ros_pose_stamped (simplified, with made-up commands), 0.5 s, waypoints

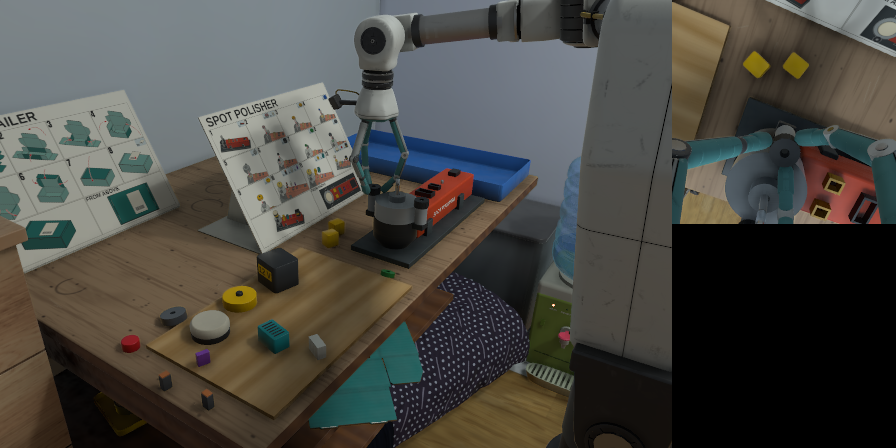R 552 -429 874, 0 0 -100, -12 -99 0, 28, tips 0 -20 199, 18 8 200, -17 12 199. Base. Camera -3 468 1297, 53 -73 -44, -81 -59 0
pose: {position: {x: 0.5517, y: -0.4293, z: 0.8738}, orientation: {x: -0.998, y: 0.060, z: 0.000, w: 0.001}}
gripper: {position: 0.0277}
thumb: {thumb_x: 0.0000, thumb_y: -0.0198, thumb_z: 0.1988}
index: {index_x: 0.0181, index_y: 0.0080, index_z: 0.1997}
middle: {middle_x: -0.0173, middle_y: 0.0121, middle_z: 0.1992}
base: {forward: 0.0000, left: 0.0000, turn_left: 0.000}

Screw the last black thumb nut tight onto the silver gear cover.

pose: {position: {x: 0.5517, y: -0.4289, z: 0.8770}, orientation: {x: -0.912, y: -0.411, z: 0.002, w: 0.002}}
gripper: {position: 0.0330}
thumb: {thumb_x: 0.0000, thumb_y: -0.0221, thumb_z: 0.1988}
index: {index_x: 0.0206, index_y: 0.0110, index_z: 0.1989}
middle: {middle_x: -0.0196, middle_y: 0.0124, middle_z: 0.1992}
base: {forward: 0.0000, left: 0.0002, turn_left: 0.000}
